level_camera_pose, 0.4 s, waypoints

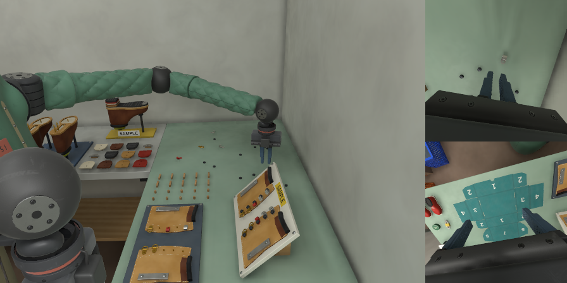R -183 384 271, 0 100 0, 1 0 100, 110. L 183 642 1159, 0 100 0, 96 0 -27, 15. Base. Camera 707, -2 43 90, 100 4 0
R454596318500600500501500600110 L546660540500600500596500473015 B500500500

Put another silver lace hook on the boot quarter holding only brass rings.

L552667546500600500596500472015
